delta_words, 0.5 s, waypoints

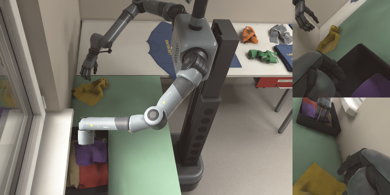R -244 1208 1337, 0 100 -1, -47 -1 -88, 50, tips 17 13 123, 27 80 125, 6 80 124, -16 80 121. L -199 1308 945, -5 99 14, 8 14 -99, 33, tips 17 -22 124, 26 -71 124, 6 -72 124, -15 -72 121. Base. Camera 2133, 6 72 70, 100 -8 0

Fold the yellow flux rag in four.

R right 0 close 1t500500500i500500500m500500500r500500500 L right 28 up 88 near 10 tipnear 1 ccw 11 tipright 2 close 1t500500500i500500500m500500500r500500500 B500500500
